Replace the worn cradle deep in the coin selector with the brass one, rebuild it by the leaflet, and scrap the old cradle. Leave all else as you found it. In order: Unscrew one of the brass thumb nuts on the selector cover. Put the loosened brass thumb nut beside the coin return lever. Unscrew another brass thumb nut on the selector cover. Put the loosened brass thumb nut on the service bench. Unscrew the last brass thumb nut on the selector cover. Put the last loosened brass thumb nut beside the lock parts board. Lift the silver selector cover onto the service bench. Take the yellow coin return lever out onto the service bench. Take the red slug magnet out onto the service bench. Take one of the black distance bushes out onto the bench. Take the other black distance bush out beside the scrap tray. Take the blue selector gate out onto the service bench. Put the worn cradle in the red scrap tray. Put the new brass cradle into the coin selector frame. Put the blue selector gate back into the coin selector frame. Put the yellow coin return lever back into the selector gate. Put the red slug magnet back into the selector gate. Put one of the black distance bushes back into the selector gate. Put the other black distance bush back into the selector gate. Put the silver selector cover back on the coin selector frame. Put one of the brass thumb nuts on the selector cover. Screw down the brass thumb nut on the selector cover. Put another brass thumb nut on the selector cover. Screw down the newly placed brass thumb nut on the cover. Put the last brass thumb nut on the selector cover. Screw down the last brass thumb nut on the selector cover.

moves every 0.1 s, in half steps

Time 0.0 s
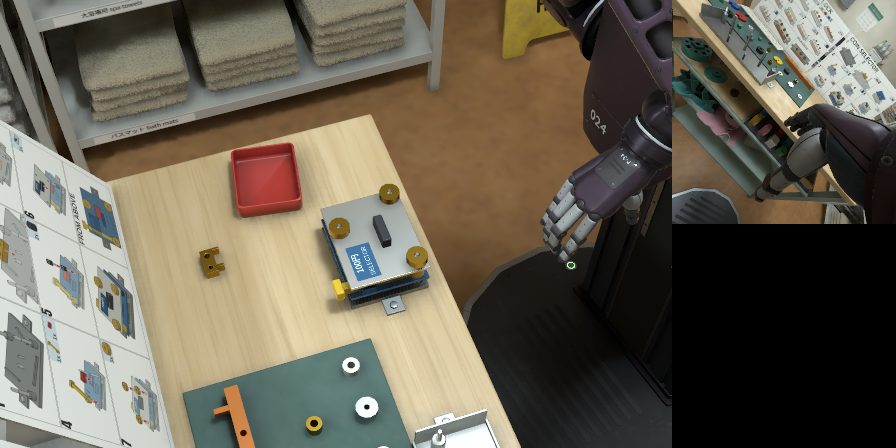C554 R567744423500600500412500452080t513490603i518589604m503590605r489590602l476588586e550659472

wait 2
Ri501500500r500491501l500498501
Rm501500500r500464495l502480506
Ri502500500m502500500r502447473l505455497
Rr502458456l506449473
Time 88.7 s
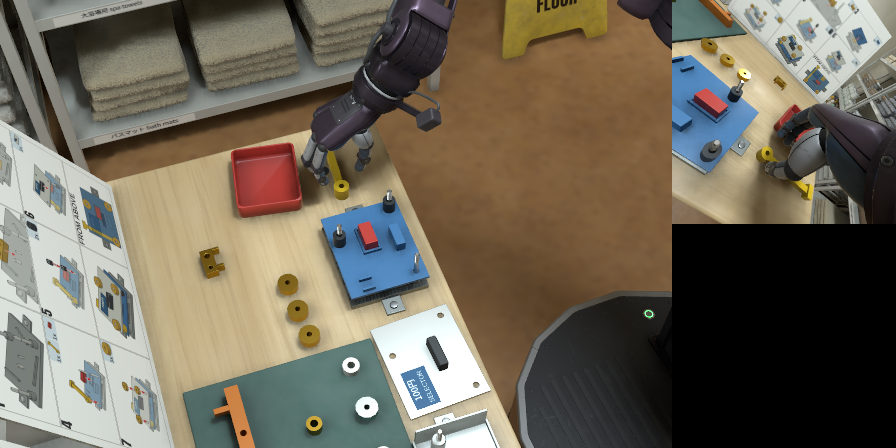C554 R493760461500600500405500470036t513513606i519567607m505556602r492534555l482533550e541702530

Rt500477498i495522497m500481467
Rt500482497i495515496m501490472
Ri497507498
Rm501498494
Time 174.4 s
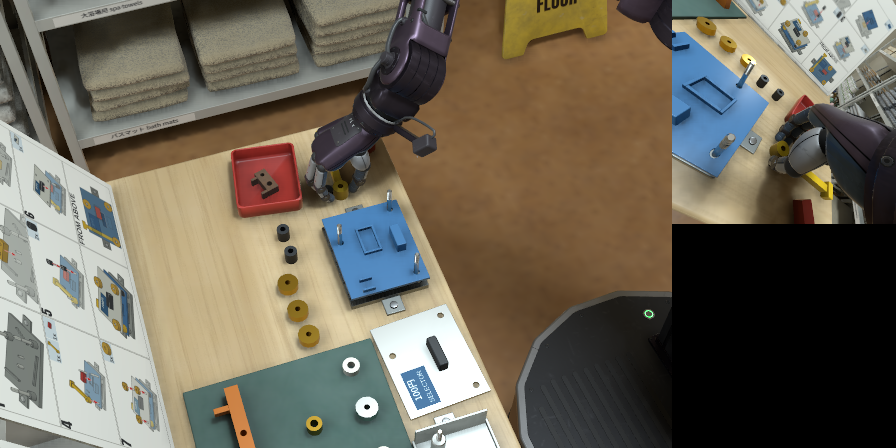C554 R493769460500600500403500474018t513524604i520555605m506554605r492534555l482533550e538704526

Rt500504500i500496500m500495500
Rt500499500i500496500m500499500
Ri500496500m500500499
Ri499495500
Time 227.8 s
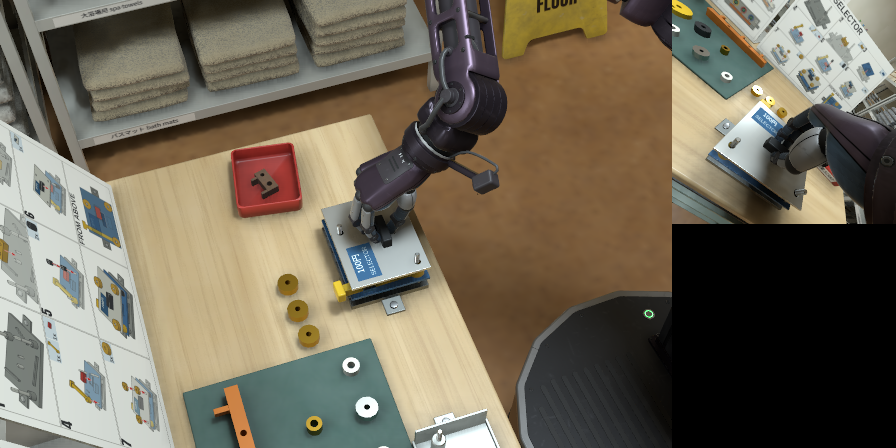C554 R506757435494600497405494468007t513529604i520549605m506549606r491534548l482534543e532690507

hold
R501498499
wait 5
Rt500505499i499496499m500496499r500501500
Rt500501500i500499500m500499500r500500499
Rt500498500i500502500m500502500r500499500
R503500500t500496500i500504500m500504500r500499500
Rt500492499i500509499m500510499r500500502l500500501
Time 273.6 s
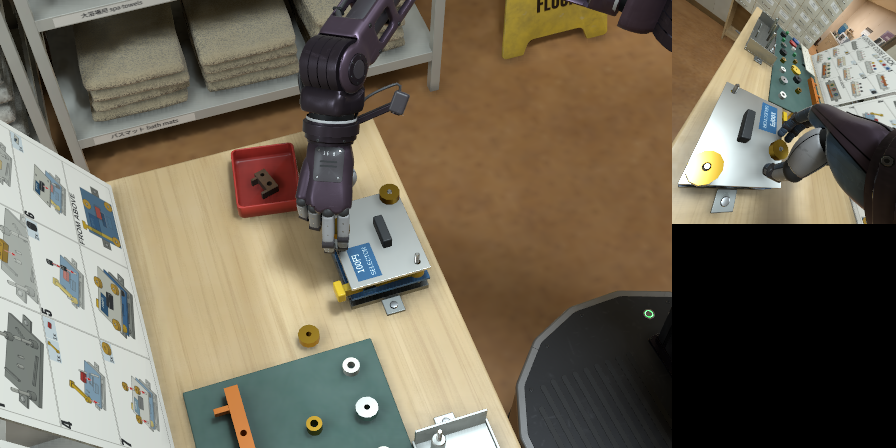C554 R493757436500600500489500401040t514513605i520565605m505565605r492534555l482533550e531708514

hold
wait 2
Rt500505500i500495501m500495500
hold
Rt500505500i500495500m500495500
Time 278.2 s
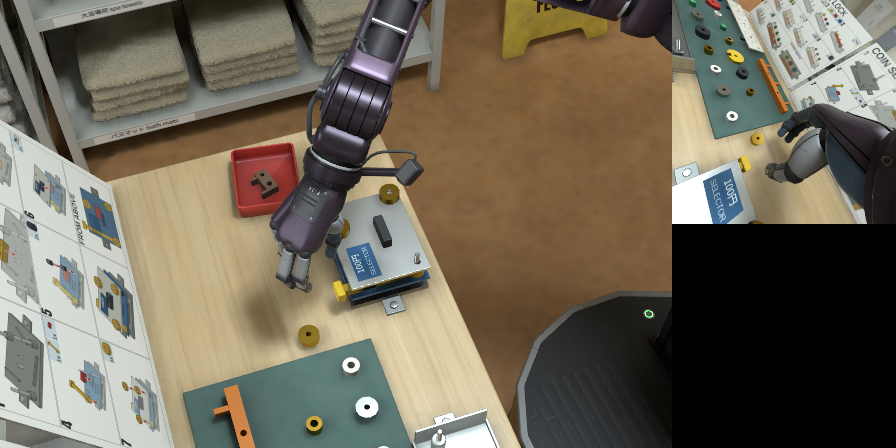C554 R486748413501600501438501421038t512514604i520565605m505565605r492534555l482533550e527697493

R483558439e488530433
R491568468
R498558490
R501536499
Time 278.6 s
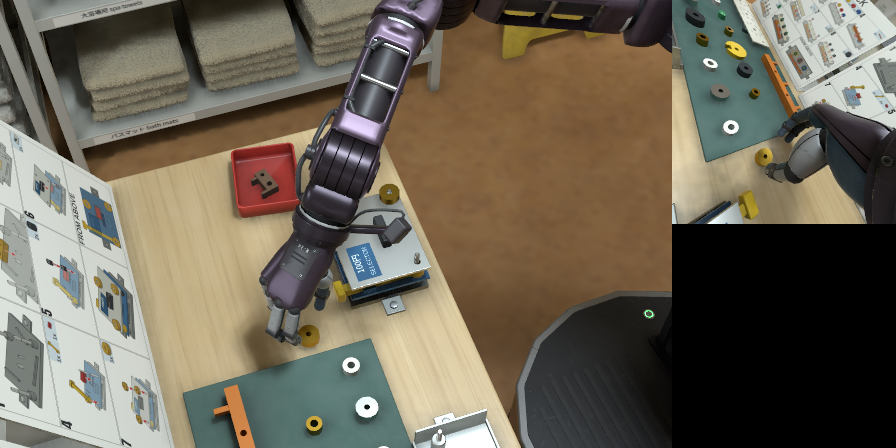C554 R483760405500600501439500421038t512514604i520565605m505565605r492534555l482533550e525704483

R503516500
hold
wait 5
R503498497
hold
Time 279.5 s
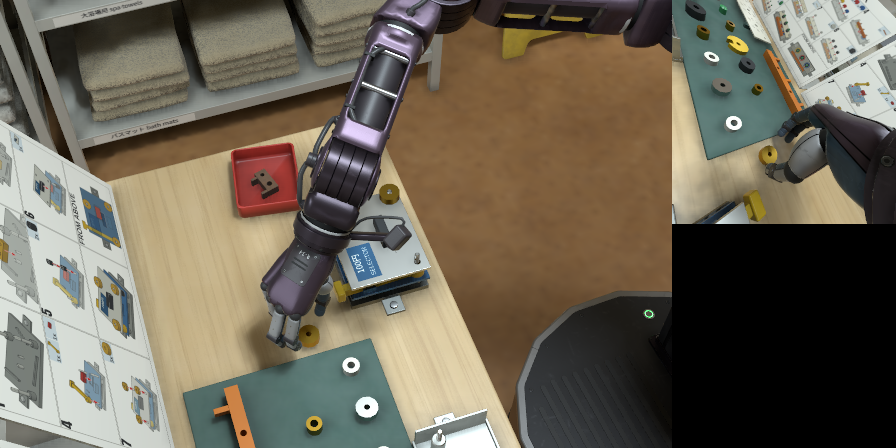C554 R483762405500600500439500421038t512514604i520565605m505565605r492534555l482533550e525705483

hold
hold
R503516500
R504532501
R504534501
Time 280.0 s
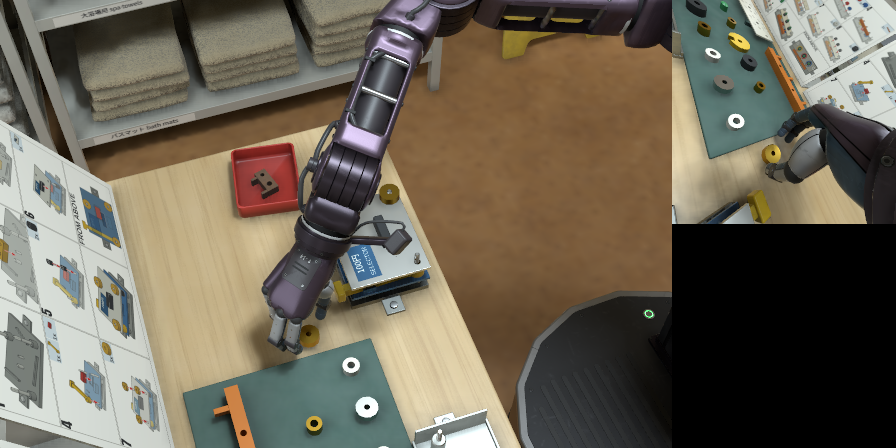C554 R483765405500600500438500421038t512514604i520565605m505565605r492534555l482533550e524706483

R503522500
R501510499
hold
Ri500500501
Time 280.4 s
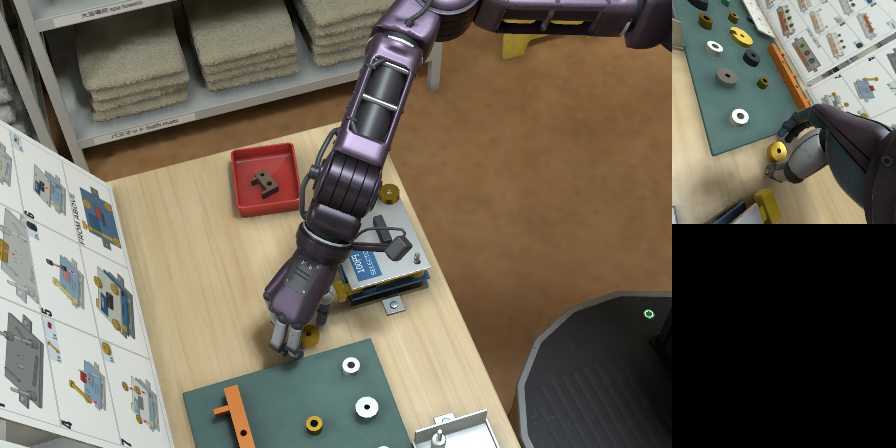C554 R483768405499600499439499421038t512514604i520564605m505565605r492534555l482533550e524708483

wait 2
R503506500t500505500i500495500m501496500
hold
Rm500496500
Rt500504500i500495500m500495500
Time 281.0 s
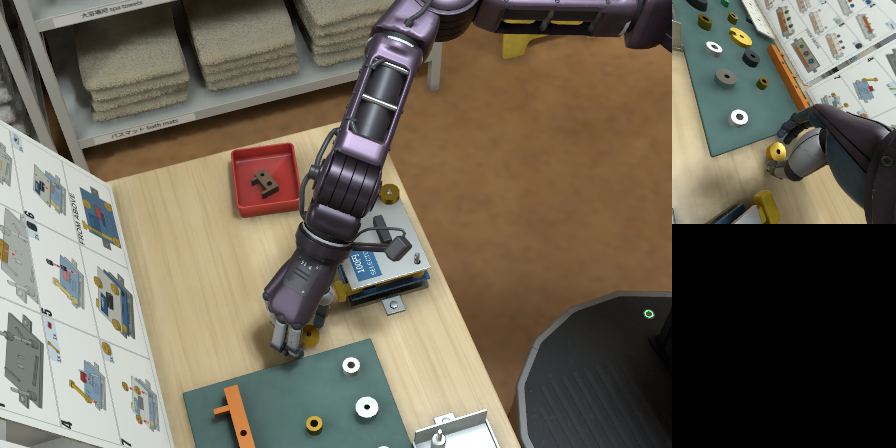C554 R483767405499600499438499421031t512518604i520563605m506561605r492534555l482533550e524708483

Rt500504500i500495500
Rm500496500
Rt500504500i500494499m500495500
Rt500504500i500493499
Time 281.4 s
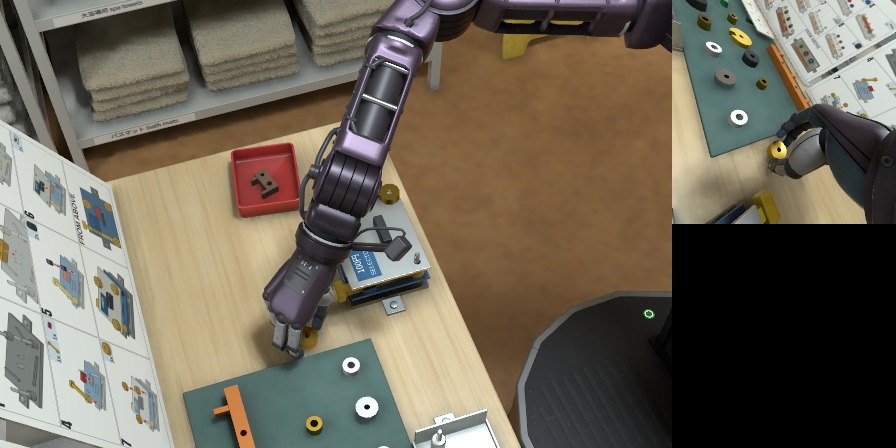C554 R483767405499600499438499421025t513522604i520563606m505556605r492534555l482533550e524708483

Rt500499500m500495500
Ri500494500m500501500
hold
Ri500493500
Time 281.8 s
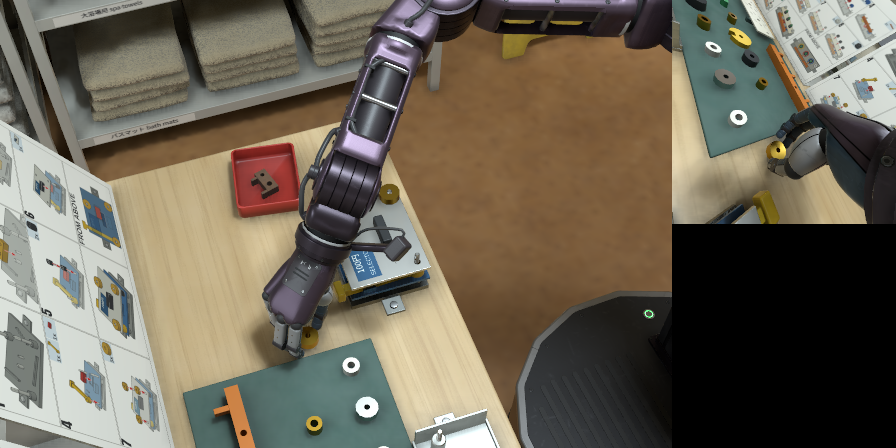C554 R483767405499600499438499421026t513520604i520562606m506556605r492534555l482533550e524708483

Ri500492499
Ri500491499
Ri499490499
Ri499490499
Ri499490499
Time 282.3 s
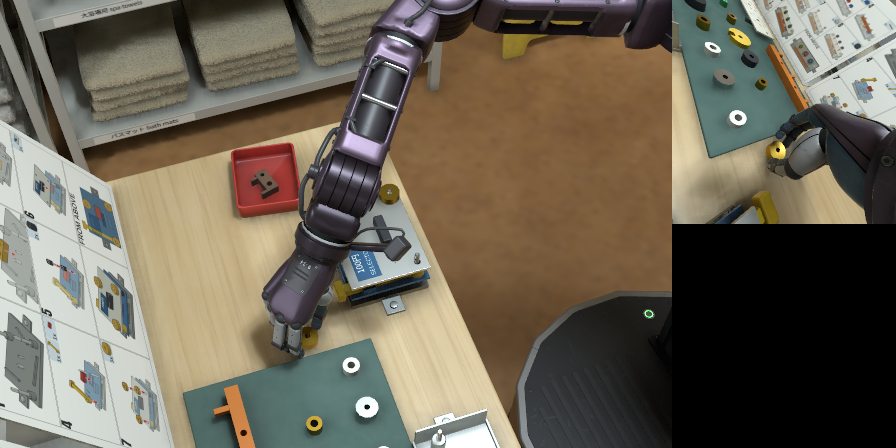C554 R483767405499600499438498421025t512520604i520561607m506556605r492534555l482533550e524708483

Ri500488499
hold
Ri499487498
Ri499485498
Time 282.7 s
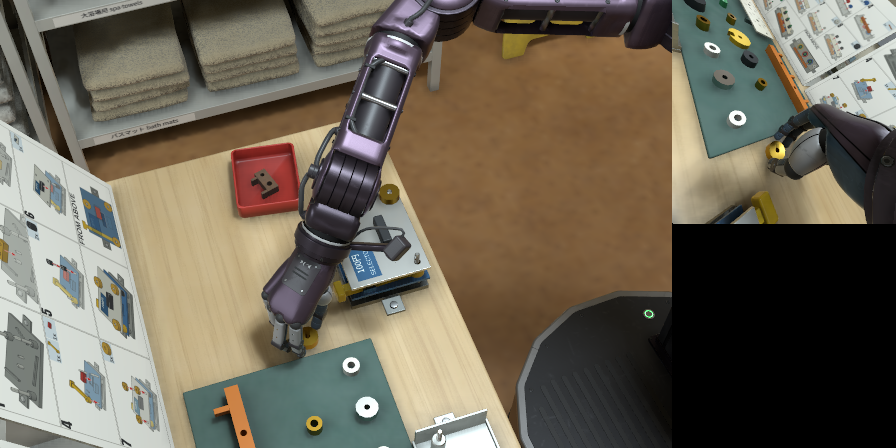C554 R483767405499600499438498421024t512520604i521558607m506556605r492534555l482533550e524708483

hold
Rt500502500i499495499m500499500
Rt502512498i498495498m500496499l500500499
Rt503519495i498492496m499493497r499500497l500500498
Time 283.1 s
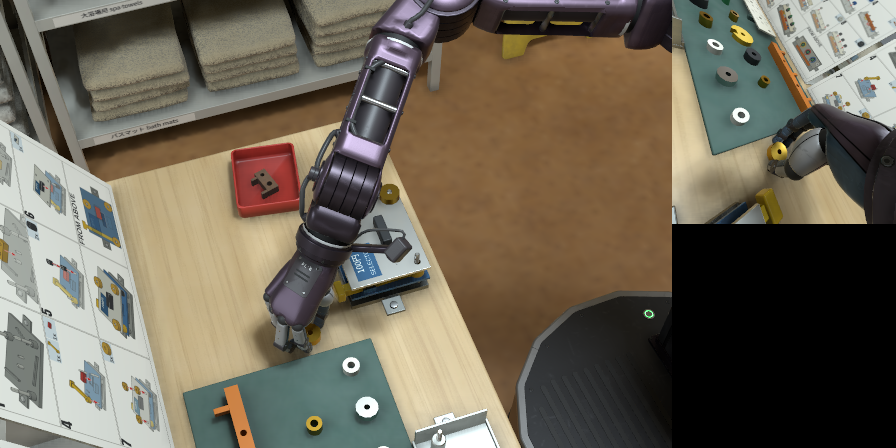C554 R483768405500600500438500421021t512519605i521550607m506554605r492534555l482533550e524708483

Rt503522494i498490496m499492497
R501484499t503519495i497488496m500495498l500500498
R501454499t503519494i497486495m500494498r500500498l501500498
R507424501500498500500t503516496i497487496m500495499r500500498e506458511
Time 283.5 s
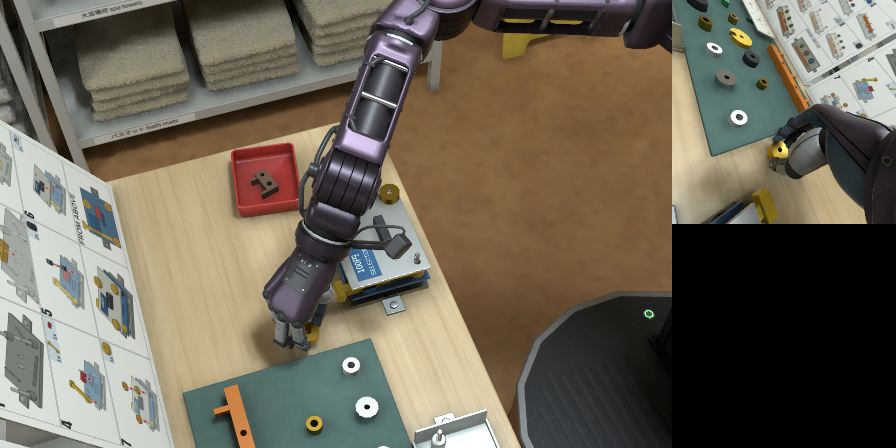C554 R483765405500600500438500421017t512522604i521552607m505552604r491534552l482533547e524706483

R517410508500494500500t503513497i498488496m500496499r500500498l500500498e508450518
R538418521500484500500r500500498l500500498e511456542
R566442538500470500500t503515496i497488496r500500498e512472567
R589468554500458500500t503517495m500495498r500501498l500501498e512488582
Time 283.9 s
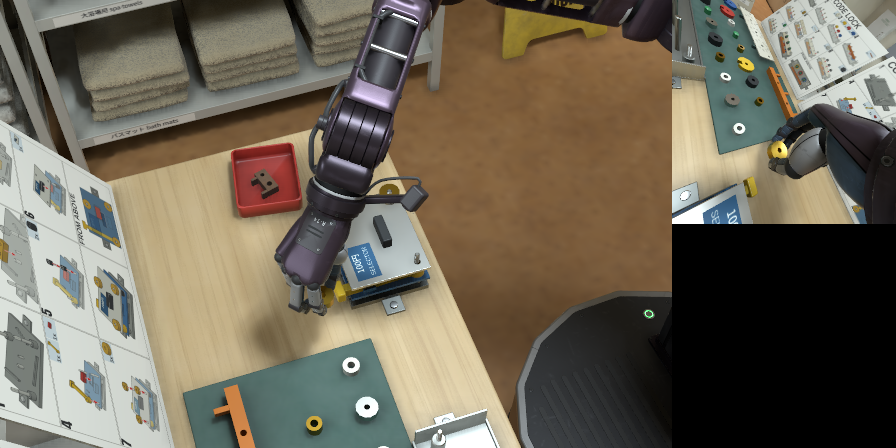C554 R490750409499600500447500415017t512521605i522551607m505552605r492534550l482533545e526698491

R601486562501452499500t504519494i496487495e516500587
R602496560501452499500t504520494i497486495m500494497e518508584
R598500556501454499500t504519494r500501499l500501499e519512574
R580506546501462499500e517514559
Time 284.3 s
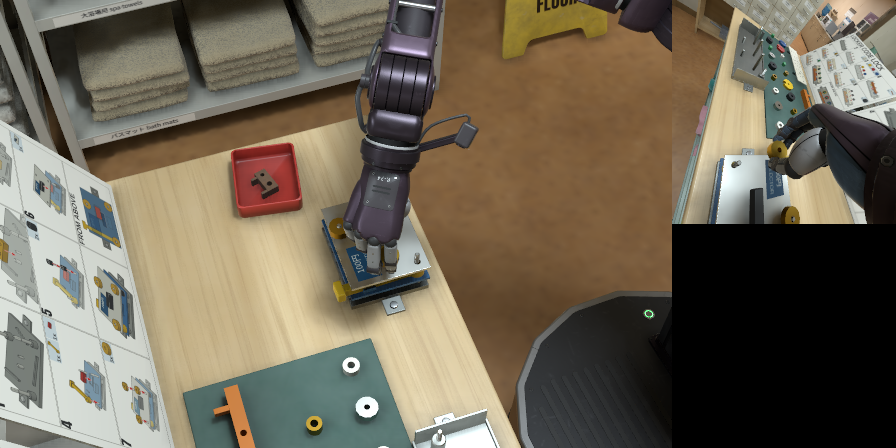C554 R509748421499600500476500403017t512522604i521551607m506551604r492535548l482534543e530698508

R554516530501474499500
R528518514501486499500
R511512502t503516496i497487496m499496499r500501499
Rt503514496i497489496m499497499
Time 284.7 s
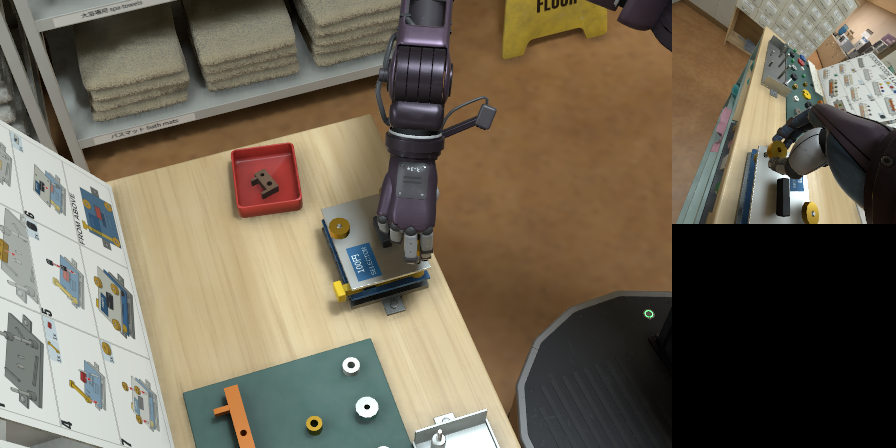C554 R516751425499600500488500401017t512522604i522551607m505552604r492535547l482535543e531701512

hold
hold
hold
hold
